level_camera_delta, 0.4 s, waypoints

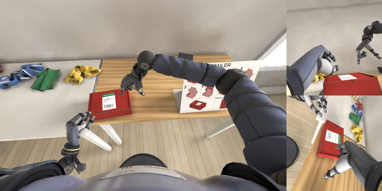R -59 471 342, 17 99 -2, -97 17 15, 72, tips 15 -12 123, 15 106 124, 7 43 74, -10 40 66, -21 39 60. L -251 479 218, 46 19 87, 27 90 -34, 5, tips 15 -32 124, 15 -61 125, 6 -44 74, -10 -40 66, -21 -39 59. Base. Head 0 55. Camera 1430, 0 82 57, 100 0 0

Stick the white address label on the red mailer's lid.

R541493518500500500499t500500500i499500500m499501500r500500500l500500500 L500500500t500501500i500501500m500500499r500500499l500500500 B500500500 E500500
